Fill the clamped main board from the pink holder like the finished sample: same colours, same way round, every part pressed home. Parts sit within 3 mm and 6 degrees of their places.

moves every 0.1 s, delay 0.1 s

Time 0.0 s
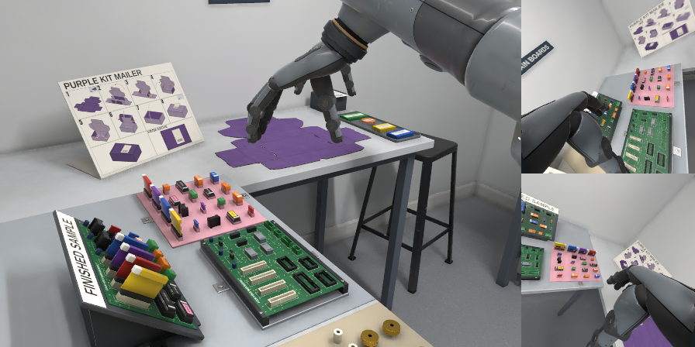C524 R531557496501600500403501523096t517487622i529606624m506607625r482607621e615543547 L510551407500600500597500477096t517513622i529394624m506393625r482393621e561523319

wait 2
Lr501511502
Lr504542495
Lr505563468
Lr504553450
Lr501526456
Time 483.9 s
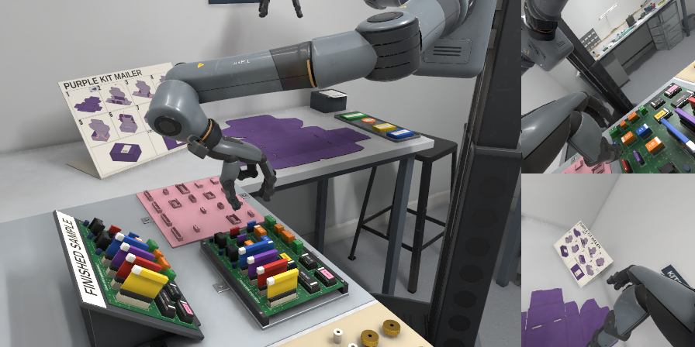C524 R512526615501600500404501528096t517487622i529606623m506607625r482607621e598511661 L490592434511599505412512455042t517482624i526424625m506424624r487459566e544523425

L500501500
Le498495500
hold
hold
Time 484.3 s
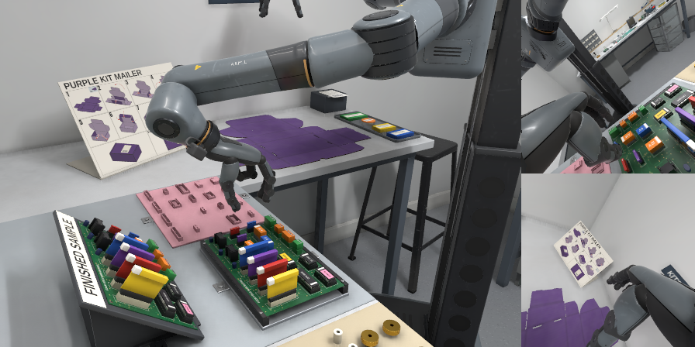C524 R512525615501600500404501528096t517487622i529606623m506607625r482607621e598511661 L490592434512599505412513455042t517482624i526424625m506424624r487459566e543522426

hold
L500489500t500502500i500498500m500497500
L500477500t500508500i501492500m500492500
L500468500t500513500i501487500m500487500e502481495
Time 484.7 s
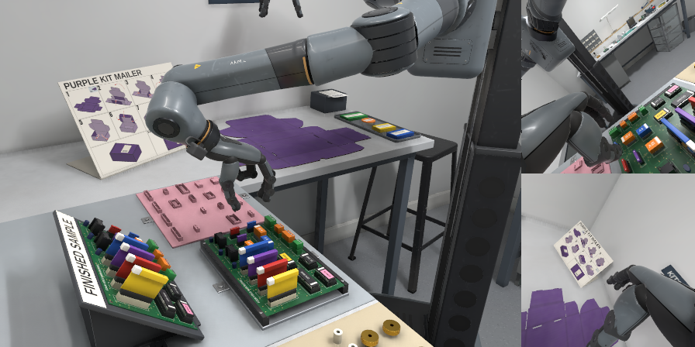C524 R512525615501600500404501528096t517487622i529606623m506607625r482607621e598511661 L490591434512599505412513455042t517483624i526424625m506424624r487459566e543521426

L500467500t500517500i502483500m500484500e502476496
L500473500t500518500i502483500m500482500e502482497
L500482500t500518498i502484499m500482500e502491498
L500491500t500513498i501489499m500487500e501495499
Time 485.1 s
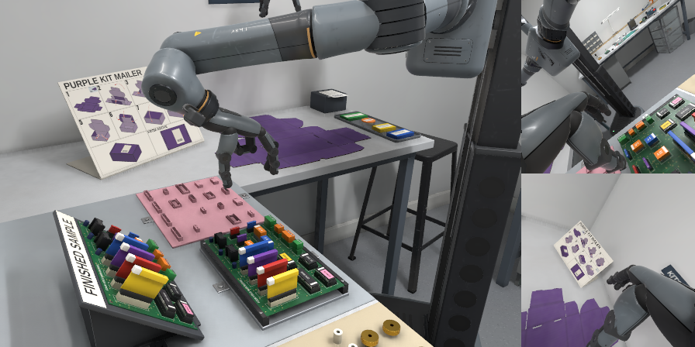C524 R512525615501600500404501528096t517487622i529606623m506607625r482607621e598511661 L490578434512599505412513455078t517500624i528405625m506406624r487459566e544513424

L500495499i501494499
L500497500
hold
L500499500
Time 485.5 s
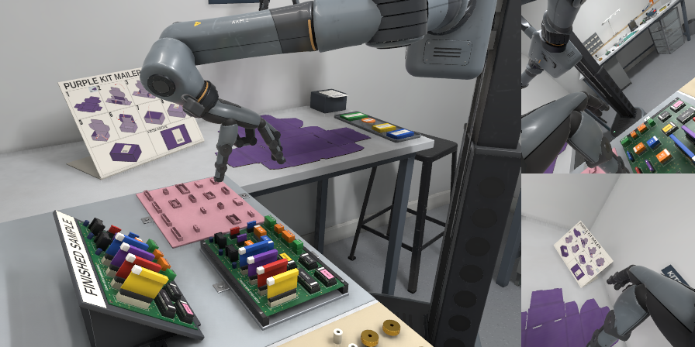C524 R512525615501600500404501528096t517487622i529606623m506607625r482607621e598512661 L490575434512599505412513455096t517513622i529394623m506393624r487459566e544511423

hold
hold
hold
hold
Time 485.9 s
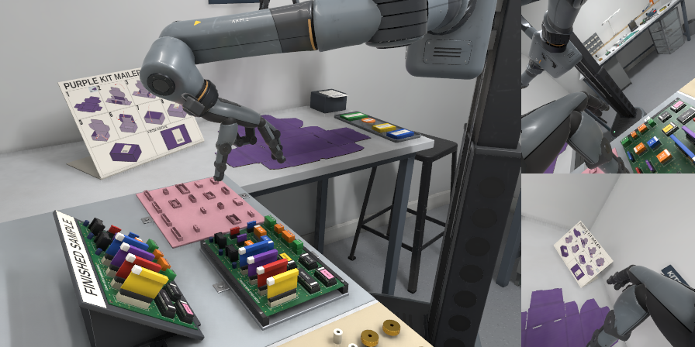C524 R512525615501600500404501528096t517487622i529606623m506607625r482607621e598512661 L490575434512599505412513455096t517513622i529394623m506393624r487459566e544511423

hold
hold
hold
hold
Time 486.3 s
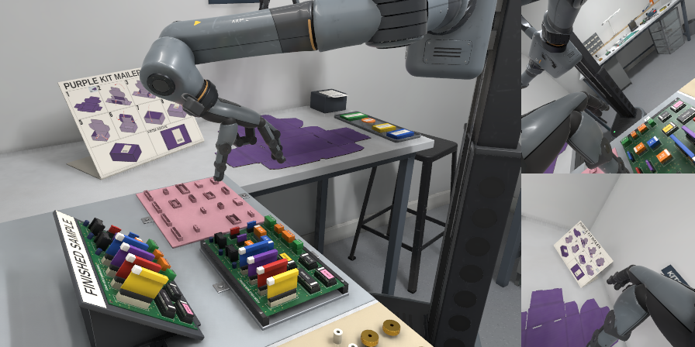C524 R512525615501600500404501528096t517487622i529606623m506607625r482607621e598512661 L490575434512599505412513455096t517513622i529394623m506393624r487459566e544511423

done
